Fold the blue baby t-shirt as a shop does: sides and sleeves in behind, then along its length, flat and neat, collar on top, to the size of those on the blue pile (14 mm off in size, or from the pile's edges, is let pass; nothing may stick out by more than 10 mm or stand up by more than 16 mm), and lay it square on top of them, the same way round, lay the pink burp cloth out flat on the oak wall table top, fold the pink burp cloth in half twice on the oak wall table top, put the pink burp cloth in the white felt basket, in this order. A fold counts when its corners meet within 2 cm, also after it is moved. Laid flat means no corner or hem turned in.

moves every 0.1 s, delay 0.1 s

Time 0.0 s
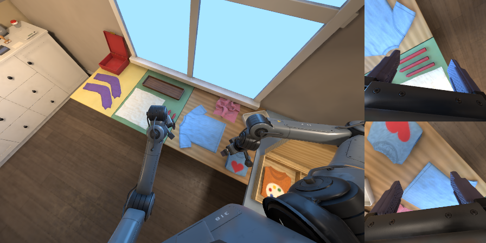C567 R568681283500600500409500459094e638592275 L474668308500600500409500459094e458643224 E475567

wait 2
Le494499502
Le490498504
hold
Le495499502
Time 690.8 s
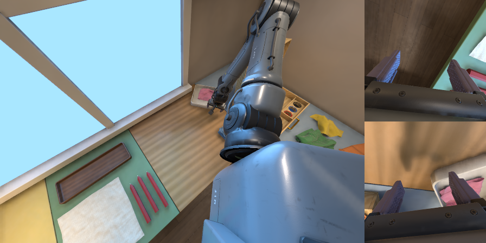C560 R560683382509595531408496539088e569541363 L479677185500600500424500565094e448590121 E423560

R499502495501495499500e491501503
Re496500501
hold
hold
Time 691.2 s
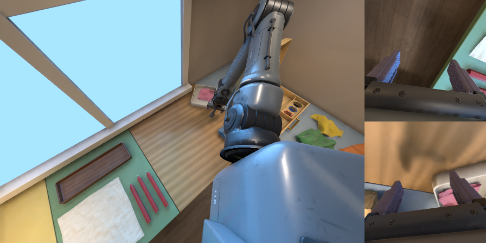C560 R560683381509594533406497533091e567542364 L479677185500600500424500565094e448590121 E423560

hold
hold
R501498504499500500496
R502497507498500500491e495494500
R502496509498500501500e493494500
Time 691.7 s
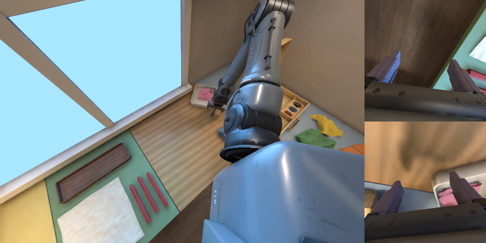C560 R560683382509594532406498533091e567541364 L479677185500600500424500565094e448590121 E423560

R502496510497500501487e495494499
R503497511497500501500e496495499
R503497511497500501494e496494499
R503497511496500501500e495497500
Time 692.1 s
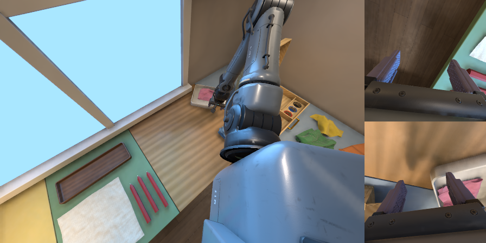C560 R562681386508596528406498534072e564539364 L479677185500600500424500565094e448590121 E423560

R503497512496500501495e496496500
R503497513497500501500e496497500
R504497513496500501494e496498500
R503498513496500501500e497499500
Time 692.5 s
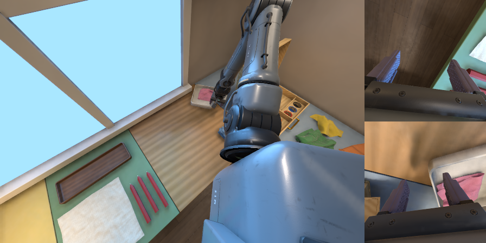C560 R563680391506597522406498534061e562537364 L479677185500600500424500565094e448590121 E423560

R503498514496500501493e498501501
R504499514496500501500e497503502
R505499514496500501496
R505500514496500501500
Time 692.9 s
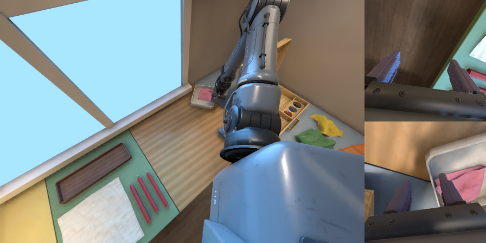C560 R565679399504599515406499534050e561538365 L479677185500600500424500565094e448590121 E423560

R505500516496500501497
R505501517496500501500
R505502518496500501500
R506503519496500501500
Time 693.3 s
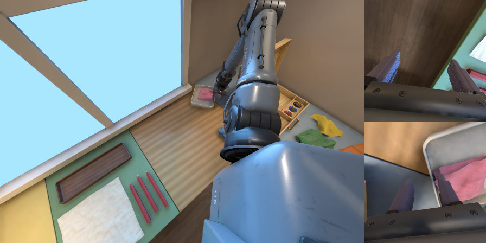C560 R567680406503600509406500534047e561542366 L479677185500600500424500565094e448590121 E423560

R506503518496500501495
R505504516496500501500e495514505
R504505513496500501500e493514505
R502505508497500501500e493511504
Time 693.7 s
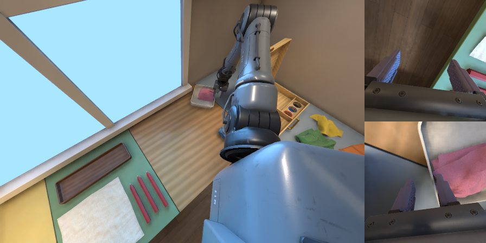C560 R570682413501600502406500534042e559548368 L479677185500600500424500565094e448590121 E423560

R501505504498500501500
R501508502
R500510501499500500497
R500511500500500500497
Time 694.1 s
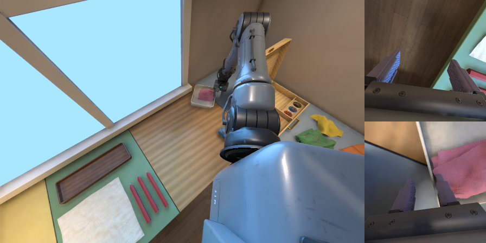C560 R570685414500600500406500534042e559552369 L479677185500600500424500565094e448590121 E423560

R500511500
R500511500
R500510501
R500509500
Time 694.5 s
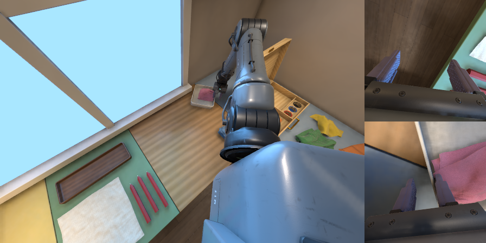C560 R570690414500600500406500534039e559557370 L479677185500600500424500565094e448590121 E423560

R500508500
R500508500
R500507500
hold
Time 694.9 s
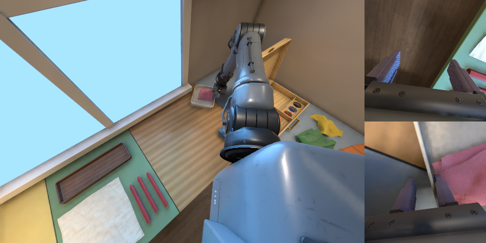C560 R570692415500600500406500534039e560559370 L479677185500600500424500565094e448590121 E423560

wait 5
R501501499
hold
hold
R501500499
hold
R500501499
hold
hold
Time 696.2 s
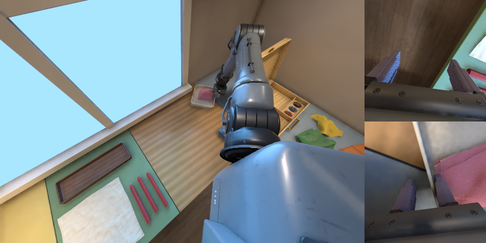C560 R570693415500600500406500534039e560560370 L479677185500600500424500565094e448590121 E423560

hold
R500501498
hold
R500501497
R499501496
R499501496
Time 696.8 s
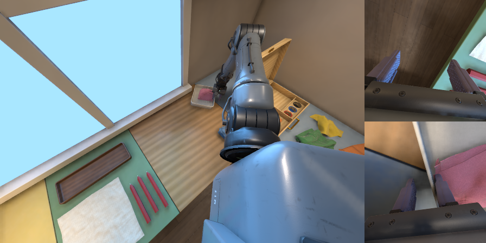C560 R570693414500600500406500534039e560559370 L479677185500600500424500565094e448590121 E423560

R499501496
R499501496
R498501497
R498501497
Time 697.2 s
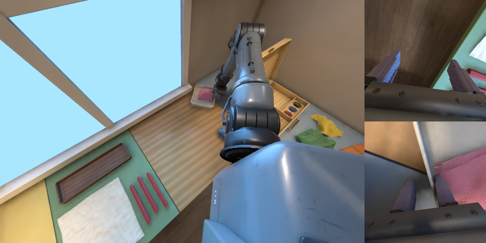C560 R569693413500600500406500534039e560558370 L479677185500600500424500565094e448590121 E423560

R498501497
R499501497
R499501497
hold
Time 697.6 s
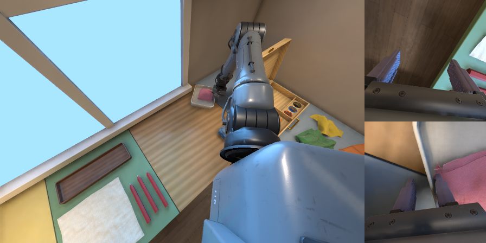C560 R569693412500600500406500534039e559558370 L479677185500600500424500565094e448590121 E423560

R500502499
R500502499
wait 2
R500500499
R500497499
R500494499
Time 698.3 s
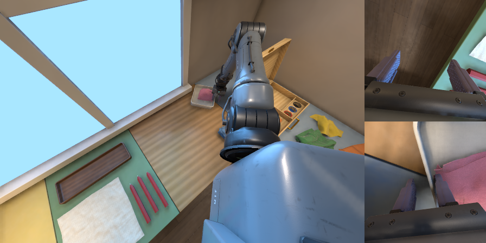C560 R569693412500600500406500534039e559558370 L479677185500600500424500565094e448590121 E423560

R500492500
R500491501
R500491502
R500491502
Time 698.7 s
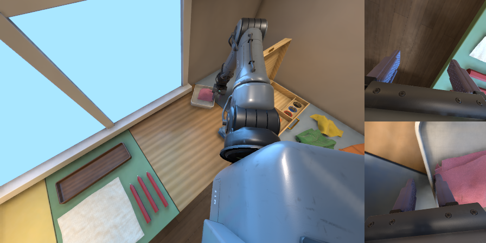C560 R569689412500600500406500534039e559554369 L479677185500600500424500565094e448590121 E423560

R500491503
R500491504
R500492504
R500494503
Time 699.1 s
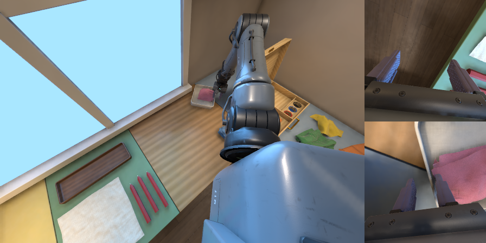C560 R569685413500600500406500534039e558551369 L479677185500600500424500565094e448590121 E423560

R500496502
R500498501
R500499501
hold
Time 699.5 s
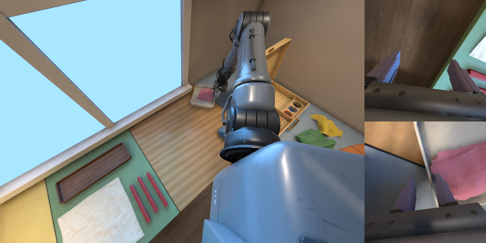C560 R569684414500600500406500534039e558551369 L479677185500600500424500565094e448590121 E423560

hold
hold
R501502500
R501504501
R502506501
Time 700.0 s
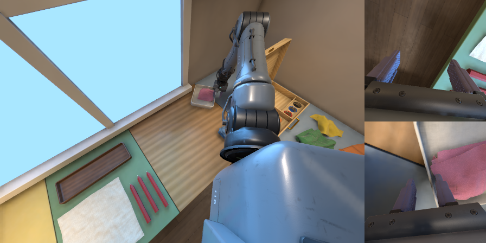C560 R569684414500600500406500534039e558551369 L479677185500600500424500565094e448590121 E423560

R501507501
R501508501
R501509501
R501509501
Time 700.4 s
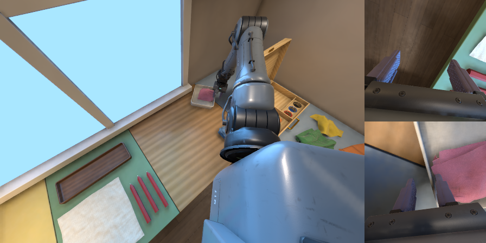C560 R570687414500600500406500534039e559554369 L479677185500600500424500565094e448590121 E423560

R500509501
R500509501
R500508500
R500506500
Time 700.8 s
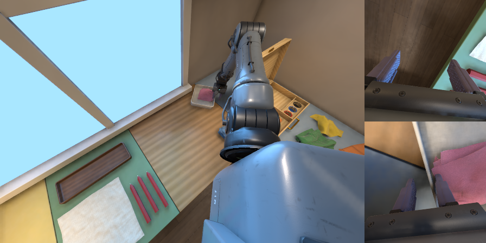C560 R570692415500600500406500534039e559559370 L479677185500600500424500565094e448590121 E423560

R500505500
hold
hold
hold
hold
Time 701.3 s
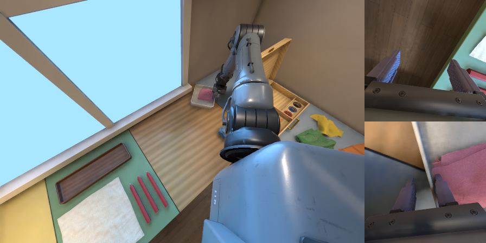C560 R570693415500600500406500534039e560560370 L479677185500600500424500565094e448590121 E423560

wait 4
R500500500
hold
R500501500
hold
hold
hold
R500501499
R499500498
R499500497
R499501496
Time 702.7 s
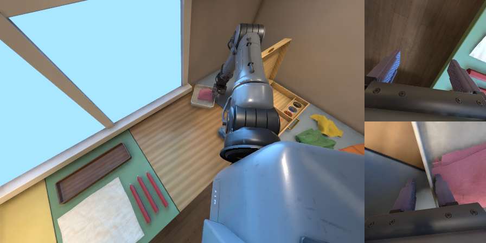C560 R569693414500600500406500534039e559559370 L479677185500600500424500565094e448590121 E423560

R499501496
R498501497
R498501497
R498501496
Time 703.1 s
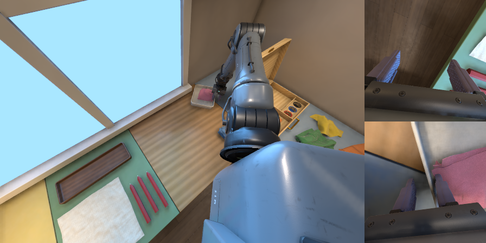C560 R569693413500600500406500534039e559559370 L479677185500600500424500565094e448590121 E423560

R498501496
R499501497
R499502497
hold
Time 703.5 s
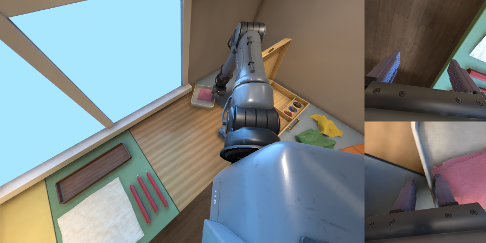C560 R568693412500600501406500534039e559558370 L479677185500600500424500565094e448590121 E423560

R499501498
hold
hold
hold
R500499499
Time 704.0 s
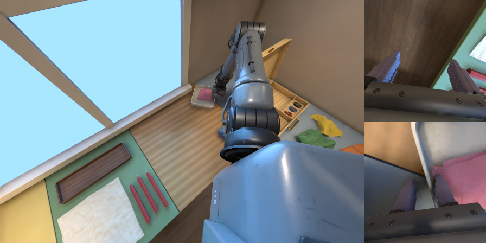C560 R568693412500600500406500534039e559558370 L479677185500600500424500565094e448590121 E423560

R500497499
R500495500
R500493500
R500491501
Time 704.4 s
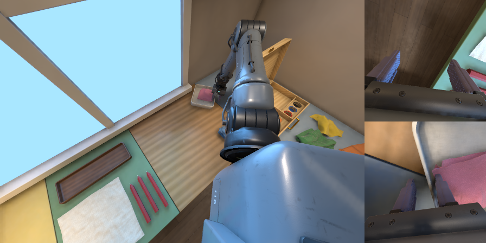C560 R568691412500600500406500534039e559557370 L479677185500600500424500565094e448590121 E423560

R500490501
R500491501
R500491502
R499491502
